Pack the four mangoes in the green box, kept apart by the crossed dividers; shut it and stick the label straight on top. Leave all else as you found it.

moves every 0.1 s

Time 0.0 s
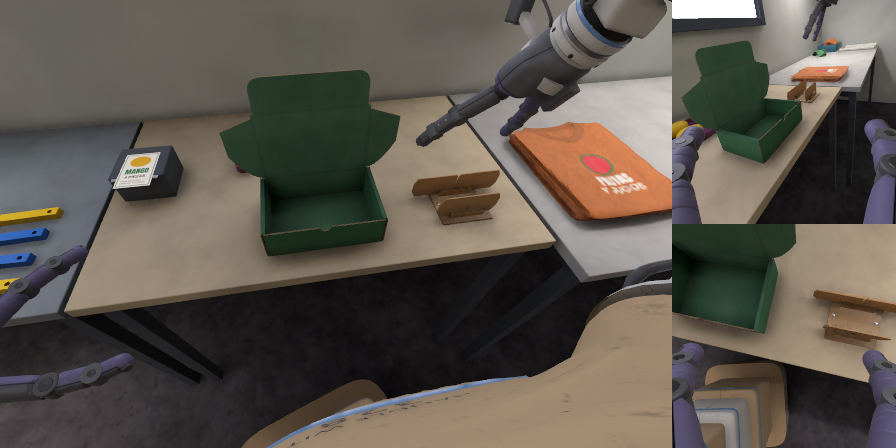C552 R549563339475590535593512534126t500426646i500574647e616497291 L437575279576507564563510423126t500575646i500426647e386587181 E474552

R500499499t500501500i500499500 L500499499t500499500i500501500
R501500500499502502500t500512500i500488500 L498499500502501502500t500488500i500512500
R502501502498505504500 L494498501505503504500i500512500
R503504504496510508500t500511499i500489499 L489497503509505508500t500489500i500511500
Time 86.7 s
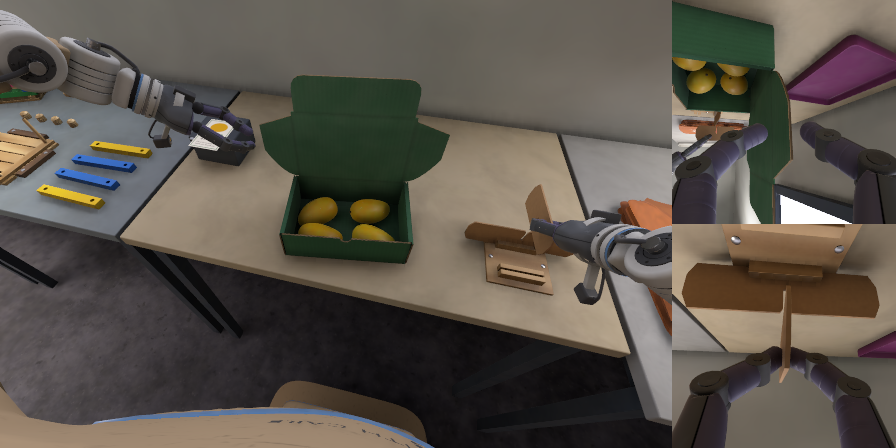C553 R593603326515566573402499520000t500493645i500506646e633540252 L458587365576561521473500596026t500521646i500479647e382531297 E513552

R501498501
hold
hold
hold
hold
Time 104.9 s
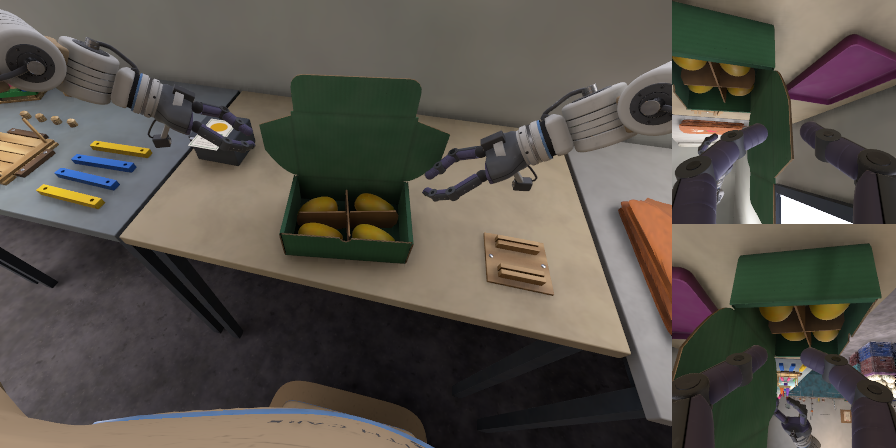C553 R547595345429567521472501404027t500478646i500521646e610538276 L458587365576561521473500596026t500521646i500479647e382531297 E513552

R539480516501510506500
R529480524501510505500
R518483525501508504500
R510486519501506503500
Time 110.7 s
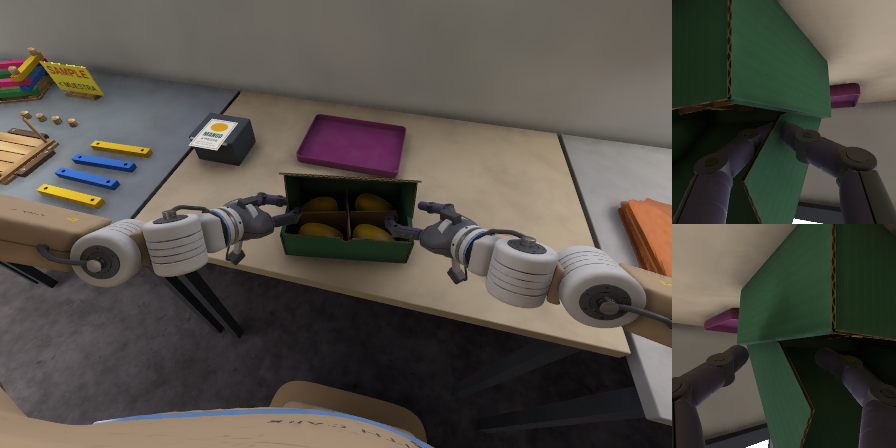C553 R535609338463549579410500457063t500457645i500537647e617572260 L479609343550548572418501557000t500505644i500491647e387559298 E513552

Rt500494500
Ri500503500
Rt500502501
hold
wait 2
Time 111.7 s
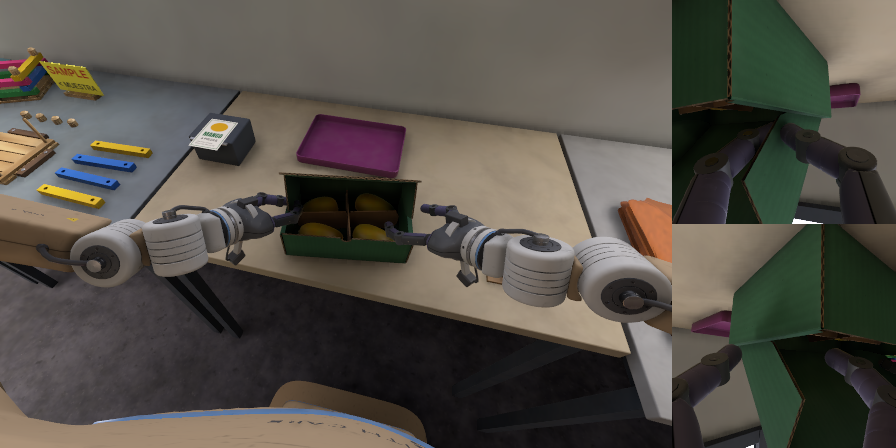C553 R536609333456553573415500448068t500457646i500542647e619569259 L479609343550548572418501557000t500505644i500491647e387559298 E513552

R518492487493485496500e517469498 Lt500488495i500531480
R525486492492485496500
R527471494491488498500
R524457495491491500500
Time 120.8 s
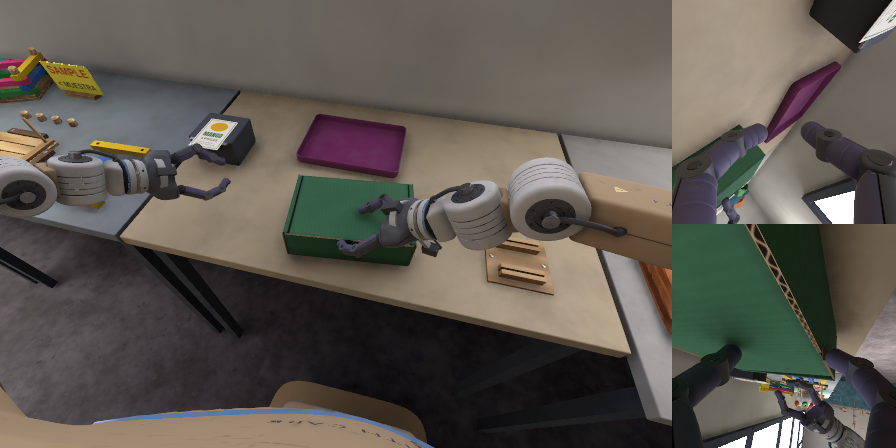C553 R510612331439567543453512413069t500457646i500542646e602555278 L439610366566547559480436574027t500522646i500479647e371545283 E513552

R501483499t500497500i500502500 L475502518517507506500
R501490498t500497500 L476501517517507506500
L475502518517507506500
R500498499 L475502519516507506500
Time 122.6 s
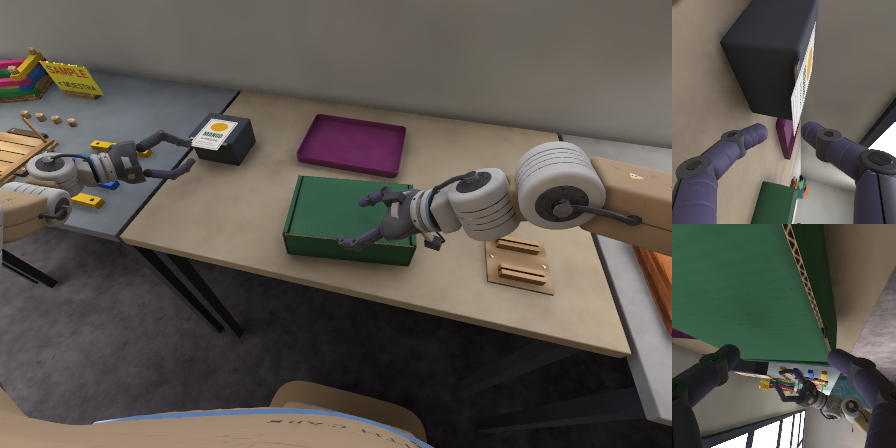C553 R510607331439567542453512413072t500456646i500544646e603552278 L413613386575526561512404527027t500522646i500479647e390569294 E513552

hold
hold
hold
R502489500t500510500i500489500 L506497501t500495500i500505500
R504481503t500505500i500493500 L511497506500500501500
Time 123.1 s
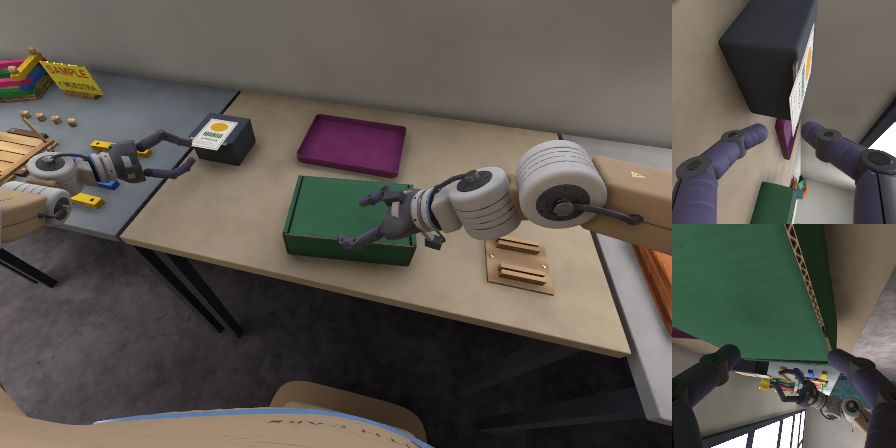C553 R510605332439567542452512413068t500458646i500542647e603551278 L414613386575526561512404527025t500521646i500480647e390569295 E513552

R514482514502501500500i500496500 L514497508t500495500i500505500
R525488526503502501500t500501500i500499500 L514498508t500495500i500505500
R532493535504503501500t500508499i500490499 L513498508t500495500i500505500
R535495539504503501500t500505500i500496500 L512498506t500495500i500505500
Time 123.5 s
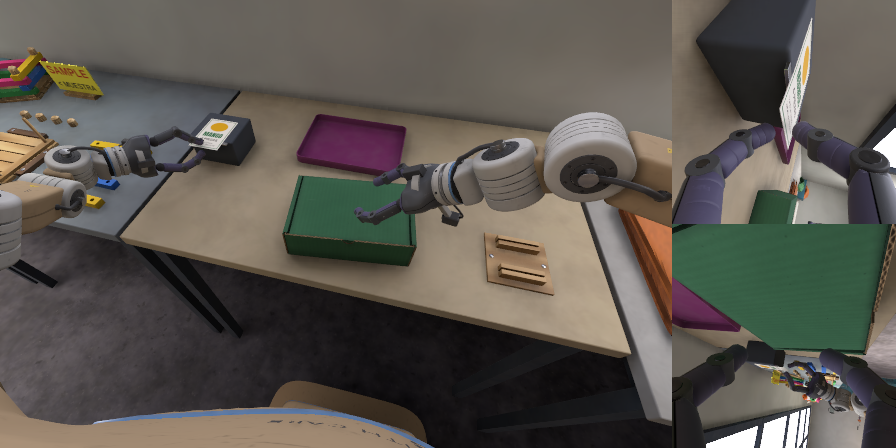C553 R519600342440565546450514415056t500464646i500536646e606548277 L419613391574527561513404527012t500514646i500486647e394570298 E513552

R534496537504502500500t500505499i500492499e502494500 L507497503t500495500i500506500
R532496535504502500500t500499500i500501500 Lt500495500i500506500
R525496527504502500500t500499500 Lt500495500i500506500
R517498517i500503501 Lt500495500i500505500
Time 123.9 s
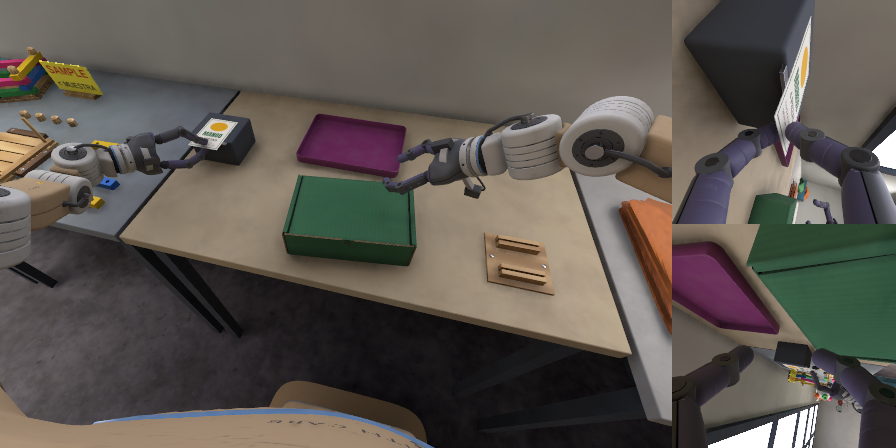C553 R532599357441562551448518417048t500467646i500531646e607546277 L421613392574527561513404527000t500509646i500492647e395570299 E513552

R509498508501501500500 Lt500497498i500505497
L502497497t500492495i500514492
Lt500486492i500521487
Lt500485492i500521488
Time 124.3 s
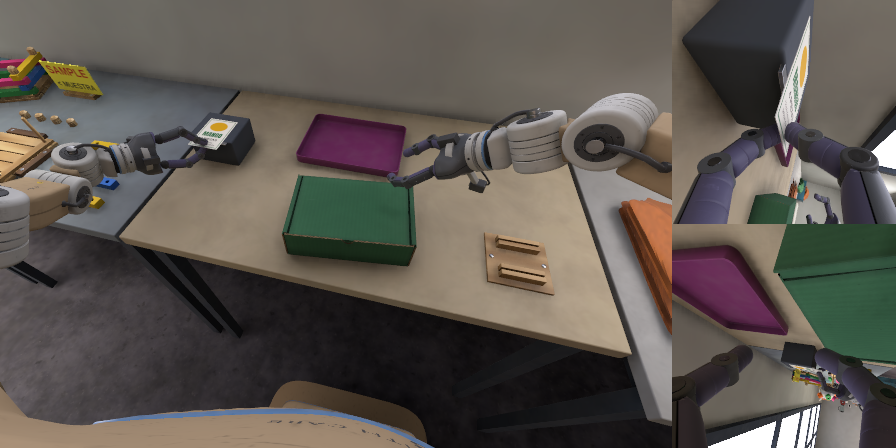C553 R534599360441562552447519417051t500466646i500533647e606546277 L421613392574527561513404527000t500507645i500495646e395569298 E513552

L501496497
L500490494
L500483491
L499479487
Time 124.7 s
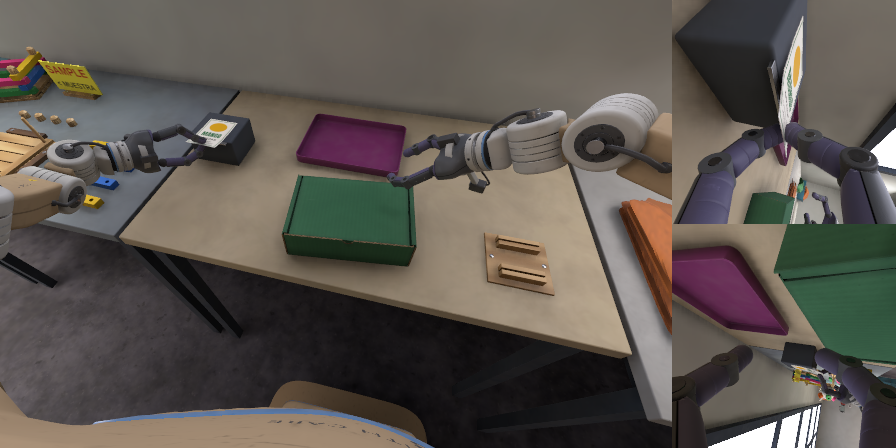C553 R534599359441562552447519417051t500466646i500533647e606546277 L421610391574527561513405527000t500507645i500495645e391565297 E513552

L501475487
L511473485499500500500
L523474482498499500500e475458486
L535478479497498500500e477468481
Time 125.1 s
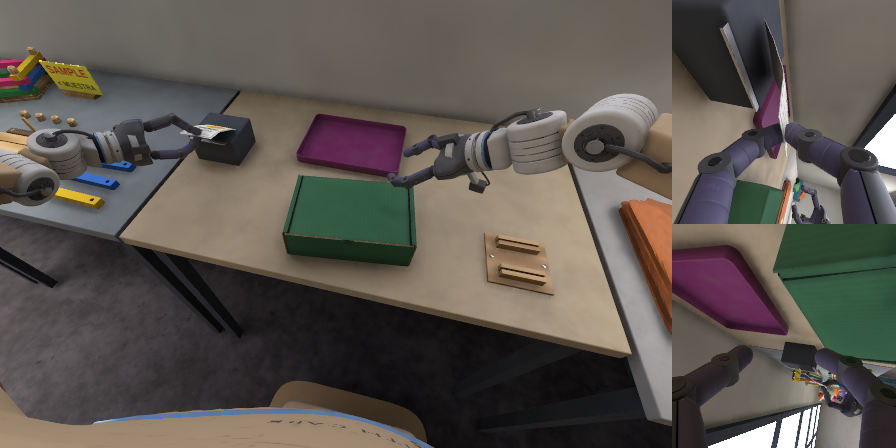C553 R534599360441562552447519417051t500466646i500533647e607546277 L424601386573528562512405528000t500507645i500495645e380548293 E513552

L547479476497499501500e483480483
L550483474496500501500e491489490
L551486472496500501500
L549490472496499501500
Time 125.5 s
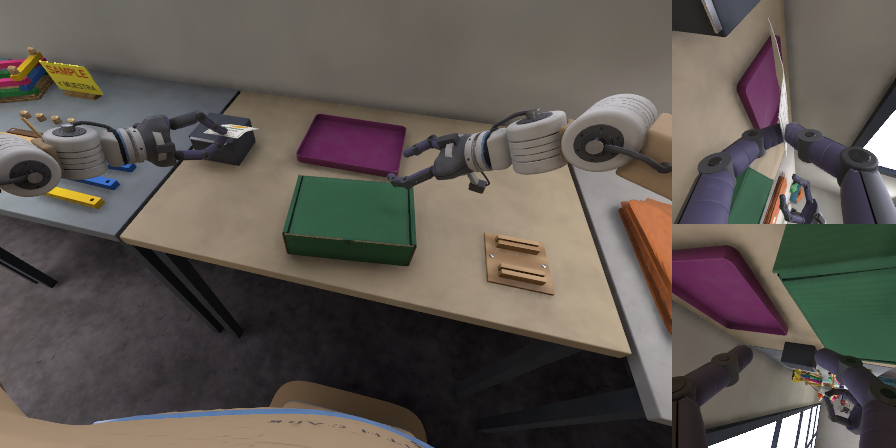C553 R534599360441562552447519417051t500466646i500533647e606546277 L444594376571531563512406533000t500507645i500495645e374541287 E513552

L548494471497499501500
L549496469497499500500
L548498469496498500500
L547498469496498500500
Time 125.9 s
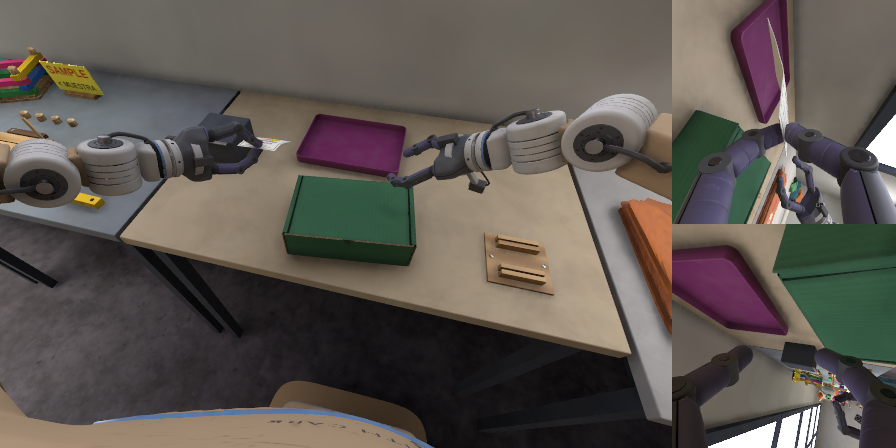C553 R534599360441562552447519417051t500466646i500533647e606546277 L464593364569535563512408538000t500507645i500495645e375541290 E513552

L546497470497499501500e519500522
L548498469496499501500e525498527
L547498470496498500500e530501529
L547498470497498500500
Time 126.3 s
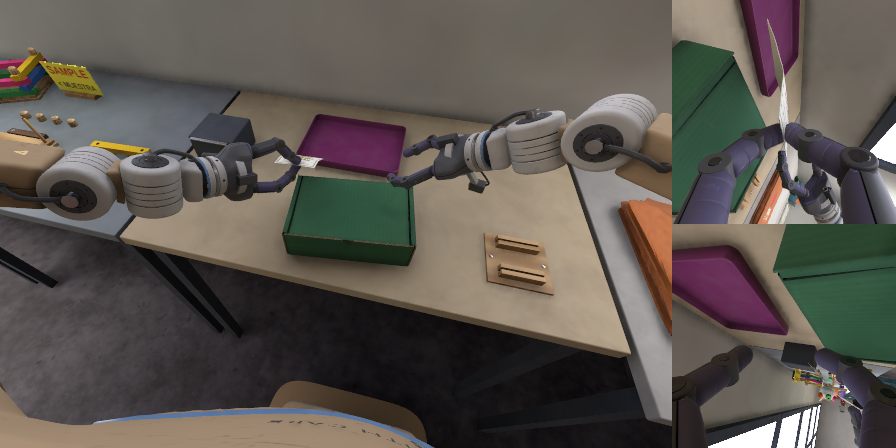C553 R534599360441562552447519417051t500466646i500533647e606546277 L484592351568539562512411543000t500507645i500495645e385541300 E513552

L546498470497498501500
L546499470497498501500
L542502472497498501500
L529511478t500485492i500519490e536511516
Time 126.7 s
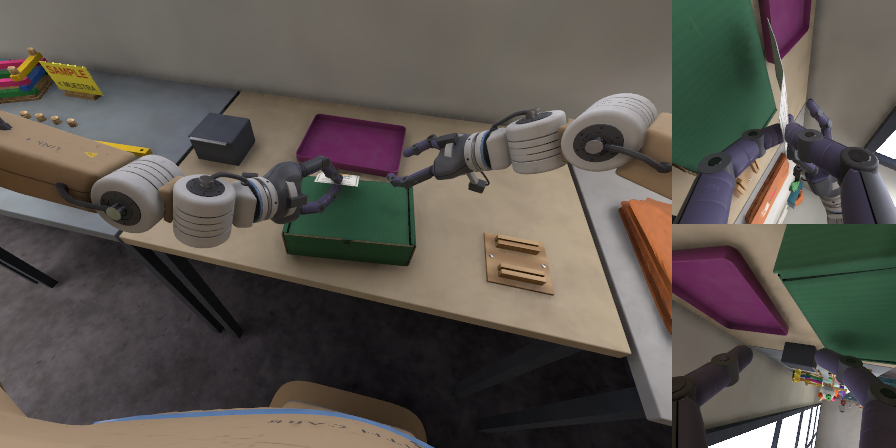C553 R533599360441562552447519417051t500466646i500533647e606546277 L501592341566542562511413547000t500507645i500495645e402543311 E513552

L516520484499499500500e521522506
L505522490
L500518494
L498511496
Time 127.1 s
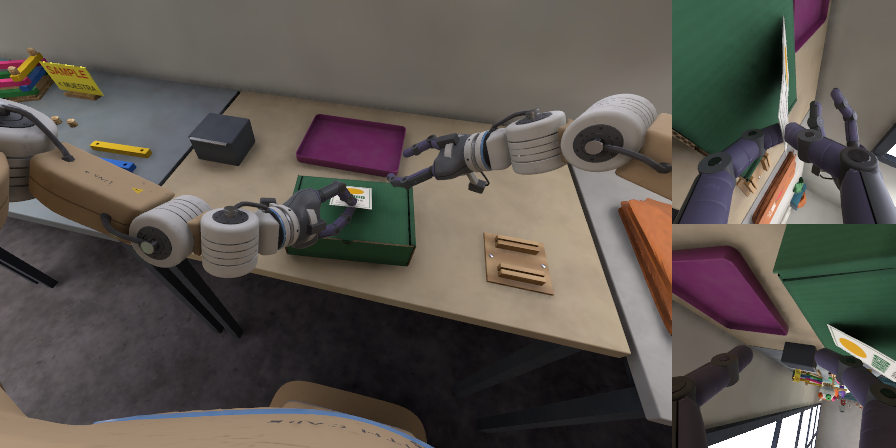C553 R533599360441562552447519417051t500466646i500533647e606546277 L507602335565544562511414549000t500507645i500495645e408553312 E513552

hold
hold
hold
hold
hold
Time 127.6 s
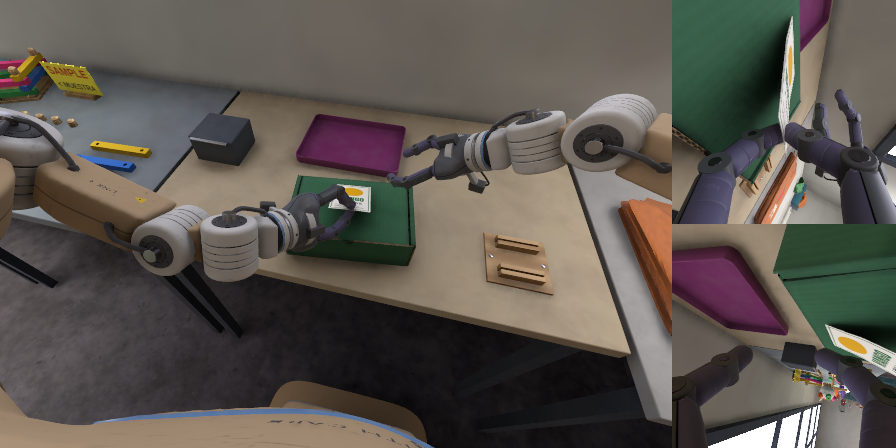C553 R533599360441562552447519417051t500466646i500533647e606546277 L507603334565544563511413549000t500507645i500495645e408555312 E513552

L500500498
L500501498
hold
hold
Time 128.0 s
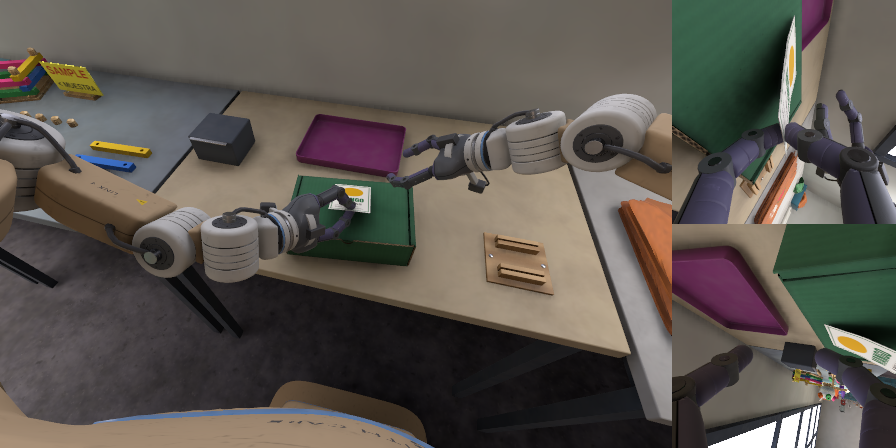C553 R533599360441562552447519417051t500466646i500533647e606546277 L507603334565544563511413549000t500507645i500495645e408555312 E513552

hold
R492500500
R484502501
R475504502
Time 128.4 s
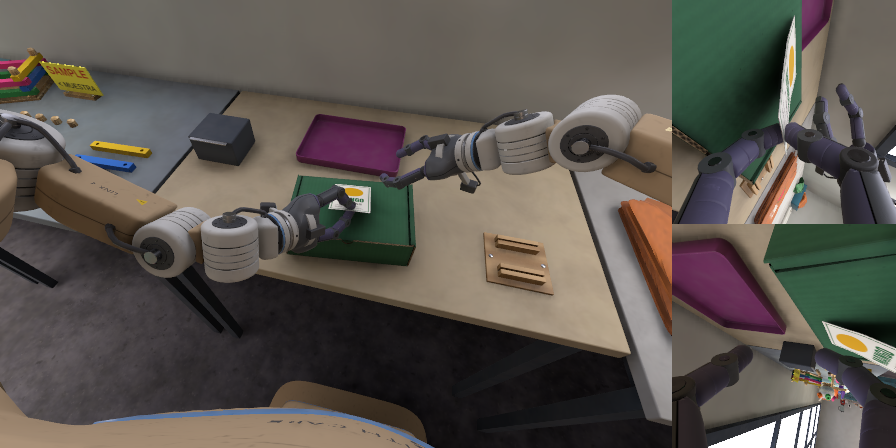C553 R529600360441562552447519417051t500466646i500533647e604547279 L507603334565544563511413549000t500507645i500495645e408555312 E513552

R470505502
R470507502
R473509501
R483512500
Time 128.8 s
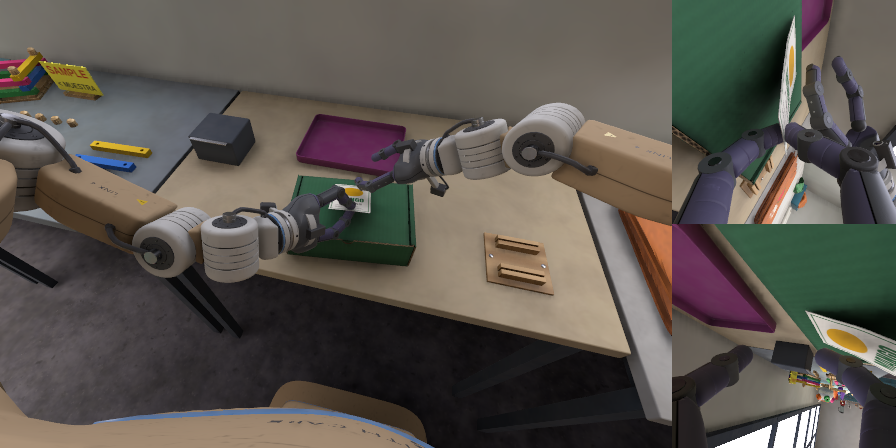C553 R517604362441562552447519417051t500466646i500533647e594549282 L507603334565544563511413549000t500507645i500495645e408555311 E513552

R493515499
R499514499
R500510499
R501506498
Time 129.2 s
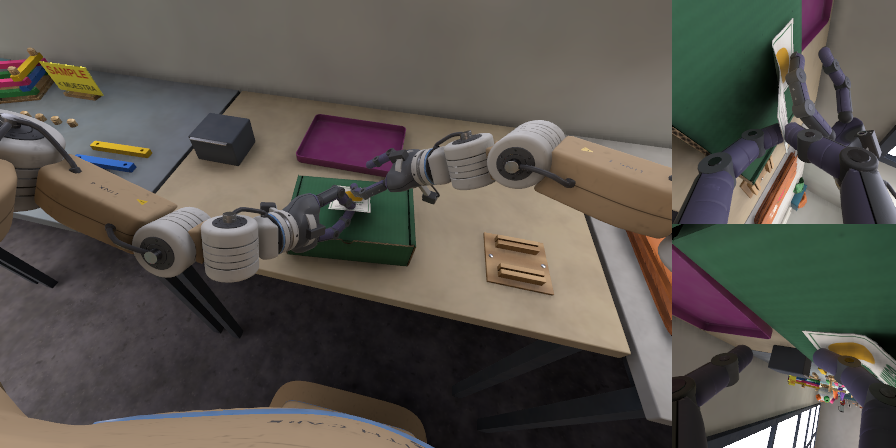C553 R516609362440561552447519417048t500466646i500531646e592553283 L507603335565544563511413549000t500507645i500495645e408555312 E513552

hold
R501503495 L500500498
R500503492i500505501 L500501499
R500503490i500506501 L500501499
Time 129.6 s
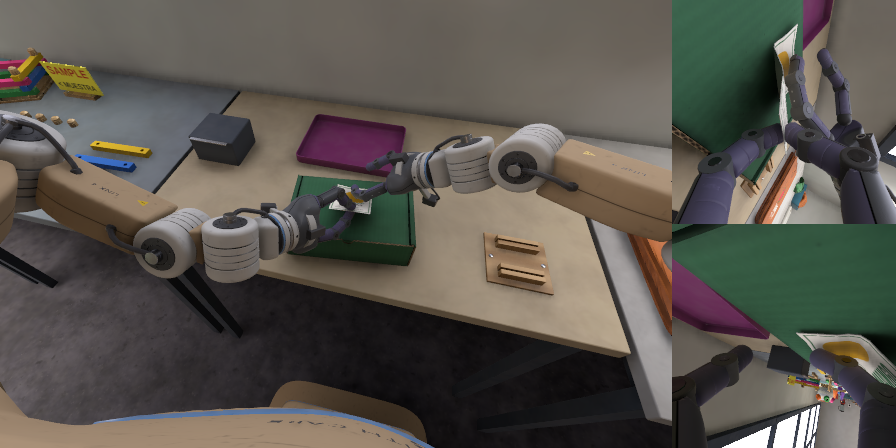C553 R516609361440561552447519417046t500466646i500529646e593554282 L507604334565544562511413549000t500507645i500495645e408556312 E513552

R500503489i500507501 L500501498
R500503488i500509502 L500502498
R501503489i500509502 L500503499
R500503490i500509502
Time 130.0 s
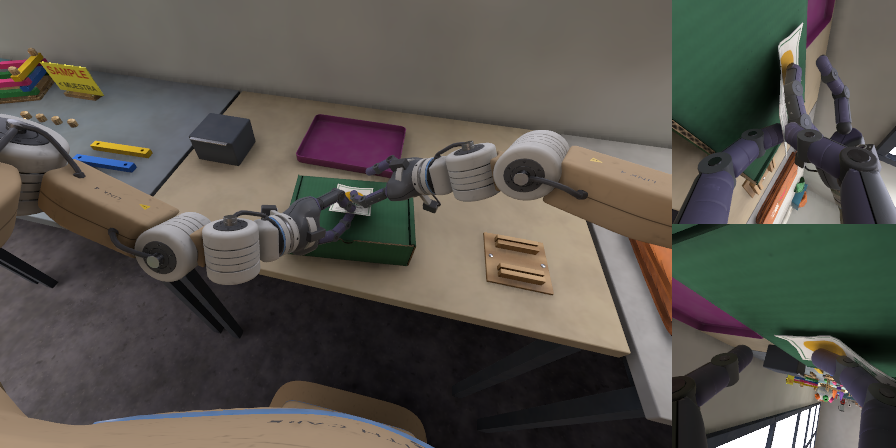C553 R515609357441561552447519417048t500466646i500531646e595554281 L507605334565544562511413549000t500506645i500495645e408557312 E513552

R500503490500500499500i500509502 L500502500
Ri500509502
R501503495i500511502
hold
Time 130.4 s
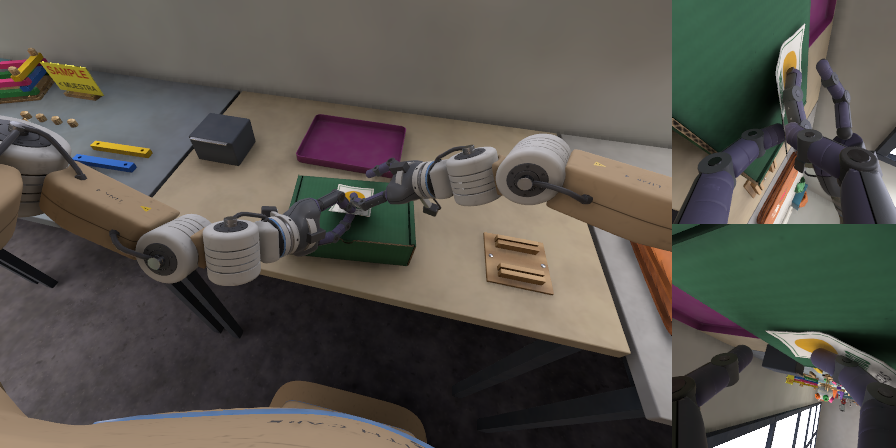C553 R515609355441561553446519418047t500466646i500530646e596555281 L507605334565544562511413549000t500507645i500495645e408557311 E513552

Ri500512501
L500499499500500500500
Ri500513501
Ri500514501
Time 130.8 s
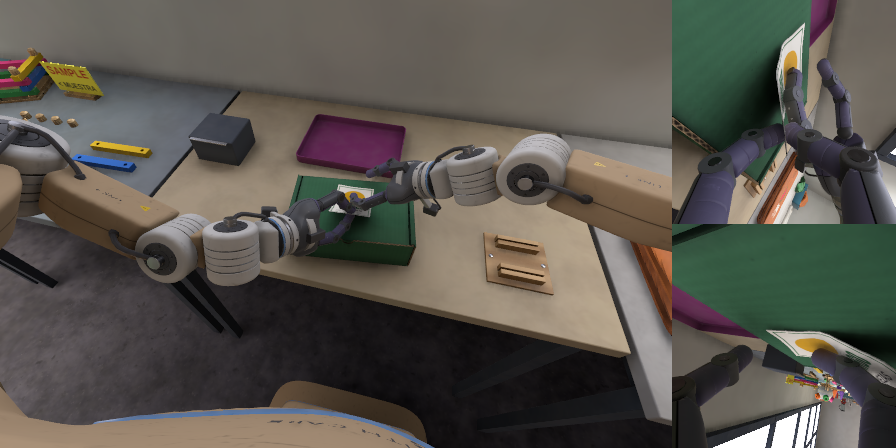C553 R515609355441561553446519418048t500466646i500530646e596555281 L507605334565544562511414549000t500507645i500495645e408557311 E513552

Ri500514502
Ri500514502 L500499498
Ri500514502
Ri500515501
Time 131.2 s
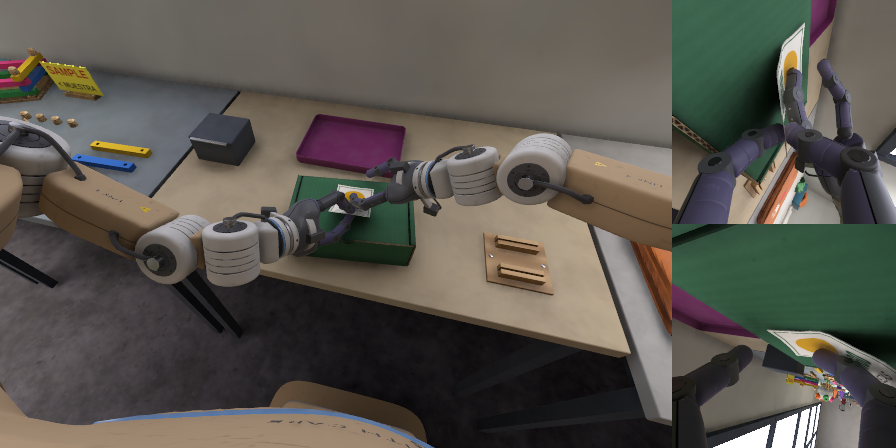C553 R515609355441561553446519418049t500466646i500531646e596555280 L507605334565544562511414549000t500507645i500495645e408558311 E513552

Lt500486492i500518490
Lt500487492i500516491
Lt500495497i500507497
Ri500515501 Lt500503500i500498500
Lt500505500i500495501
Ri500515502 Lt500506500i500493501
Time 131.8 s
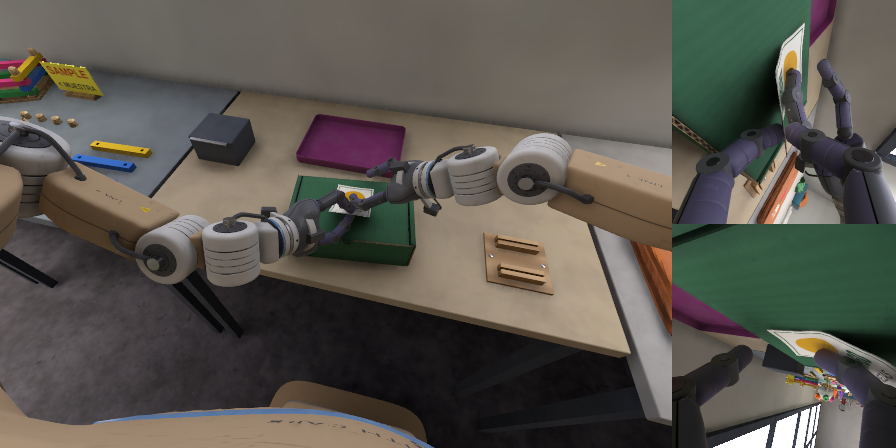C553 R515609355441561553446519418050t500466646i500533646e597555280 L507605334565544562511414549000t500509645i500494645e408558311 E513552

Lt500508500i500489501
Lt500506501i500489501
Li500491501
Li500494501
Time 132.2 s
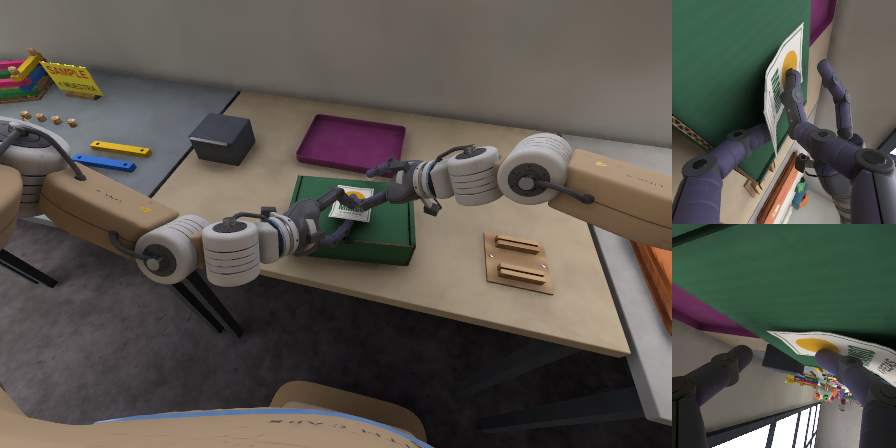C553 R515609355441561552446519418051t500466646i500533647e597555280 L507605334565544562511414549018t500517645i500483646e408558311 E513552

hold
Li500499500
L500498498
L500497497i500501500
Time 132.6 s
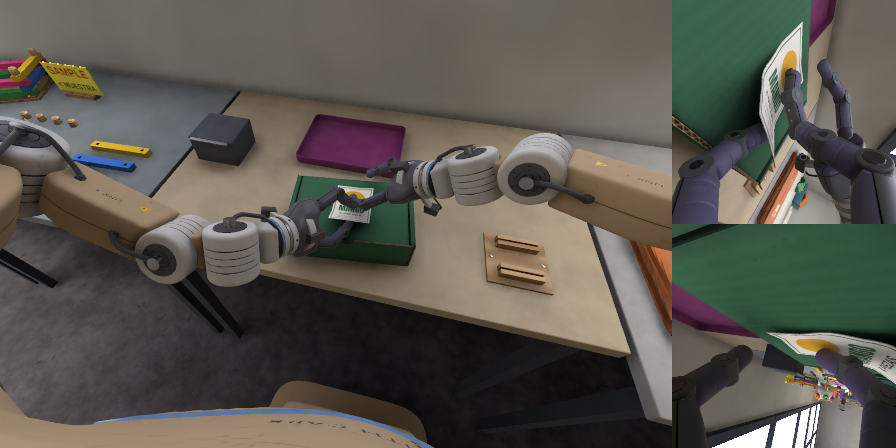C553 R515609355440561552447519418051t500466646i500534647e597554280 L507605334565544562511414549020t500517646i500481647e408557311 E513552

L500496496t500499500i500502500
L500495494
Ri500513501 L499495492i500503499
L499495491i500503499
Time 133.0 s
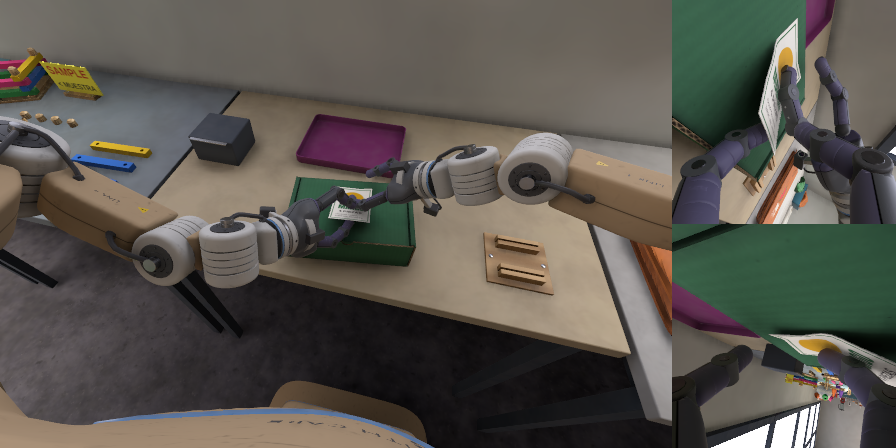C553 R515609355440561552447518417054t500466646i500537647e597554280 L507604332565544562511414549018t500516646i500482647e408558311 E513552

Ri500509501 L499496492i500503499
Ri500507501 L500496491i500503499
Ri500505501 L500496492
Ri500502501 Li500504498
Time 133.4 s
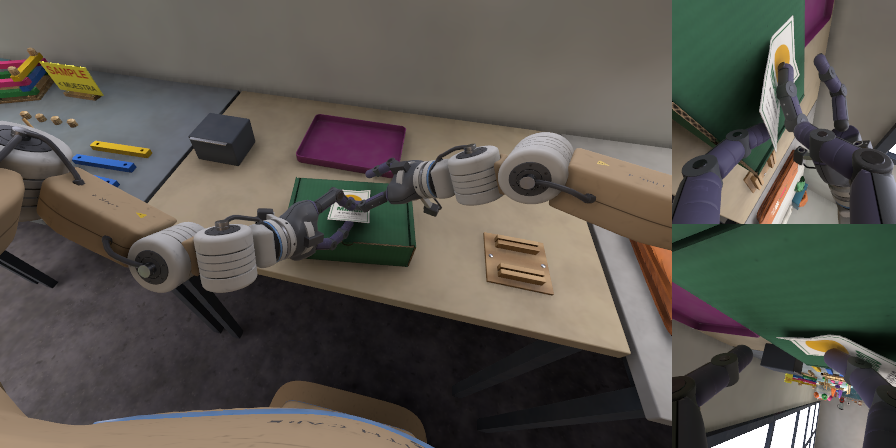C553 R515608355440561552447518417059t500466646i500541647e597554280 L506603331565544563511413549018t500516646i500482648e408559311 E513552

Ri500500501
Ri500498501 Li500505498
Ri500497501
Ri500495501
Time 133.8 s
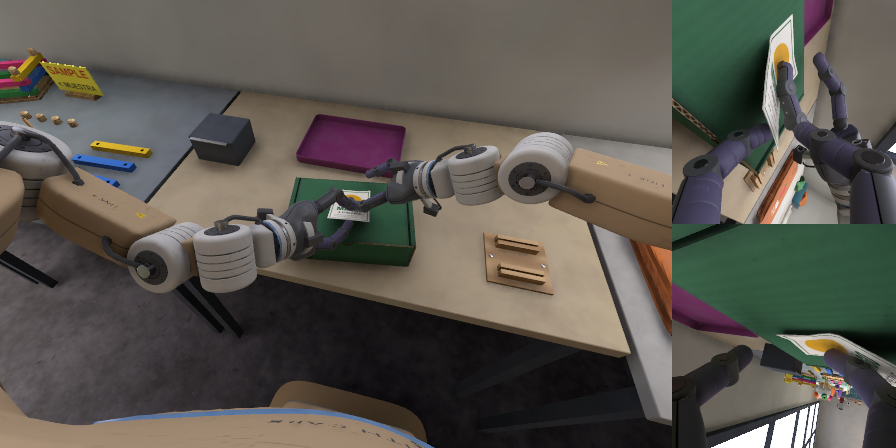C553 R515609355440561551447518417058t500466646i500540647e597554281 L506603331565544562511413549016t500516646i500484647e408559311 E513552

Ri500494501
Ri500493501 L500498496i500503498
Ri500493500 L494495496i500500499
Ri500492500 L487492495i500498501
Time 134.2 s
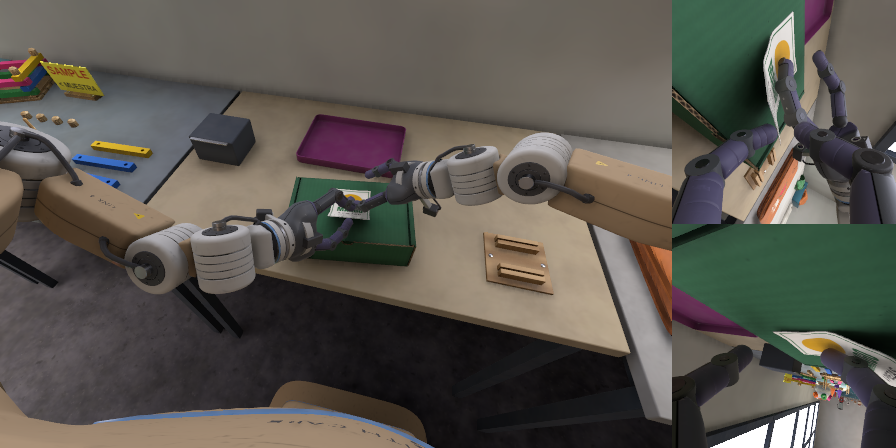C553 R515609355440561551447518417055t500466646i500538647e597555281 L505602330565544562511414549013t500516646i500487645e407559311 E513552

Ri500492500 L478488494501501501500
Ri500491500 L469485493502503501500i500498501
R502505495i500491500 L461484495503507503500
R501505489i500491500 L456484497505510504500e441465463
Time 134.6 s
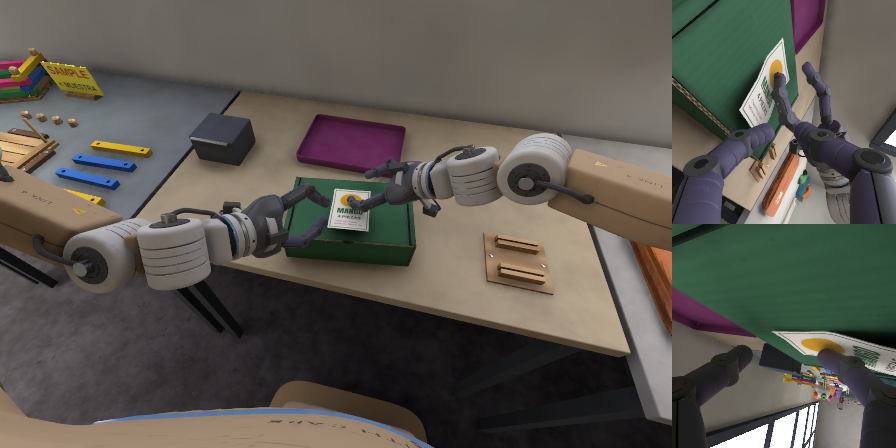C553 R514609354440561551447518417051t500466646i500533647e597555281 L493596328567543560516412546016t500516646i500484647e392551304 E513552

R502504486 L454486498505511505500e440471449
R502503484i500498500 L454487498505512505500e447477441
R501503483i500503500 L454489499505512506500
R500502483i500507501 L452490500505512506500
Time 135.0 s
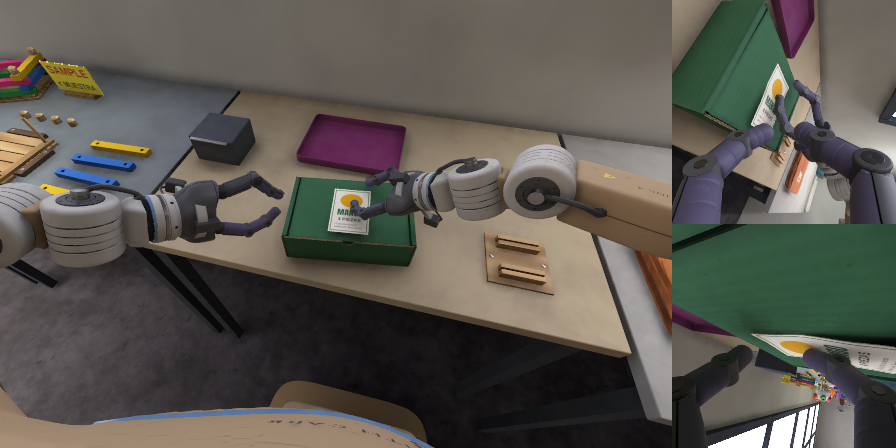C553 R514609348441561552447519418040t500466646i500522645e600556279 L473590327573544552529411535016t500516646i500484647e369541279 E513552

R500502483i500510501 L455492501504511505500
R500502482i500512502 L459494502504510505500
R500502483i500514502 L469495503503508504500
R499502484i500514502 L478496502502506503500
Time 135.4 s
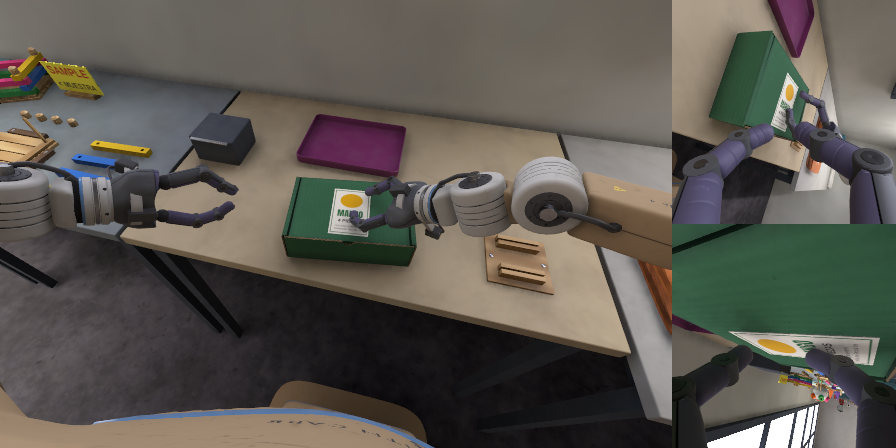C553 R514610342441561553447519418043t500466646i500526645e603557277 L456588328577546544539411524016t500516646i500484647e362541260 E513552

R499501484i500514502 L489497500
R500499484i500515502
R503492488i500514502 L500499499
R506483492i500511501
